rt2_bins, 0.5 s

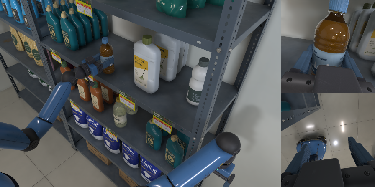R 646 -422 1144, 0 0 -100, 0 -100 0, 94. L 769 280 1337, 99 -9 9, -9 -100 0, 67. Camera 153 -483 1944, 57 49 -66, 66 -75 0

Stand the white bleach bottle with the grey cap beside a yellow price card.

0 128 128 128 128 128 128 0 125 128 128 128 128 128 1
